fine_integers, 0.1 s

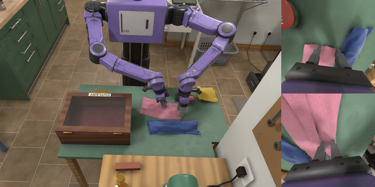R 438 183 21, 0 34 -94, -99 10 4, 20. L 492 273 22, 21 0 -98, 98 1 21, 47. Base. Camera 1200 9 931, -68 2 -73, -1 100 4
43797,18323,2139,-19284,21526,3797,2042,49166,27302,2242,21010,21141,2213,4676,0,0,0

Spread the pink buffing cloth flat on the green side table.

43749,18433,1924,-19282,21525,3790,2043,49170,27308,2233,21009,21141,2215,4676,0,-2,-2
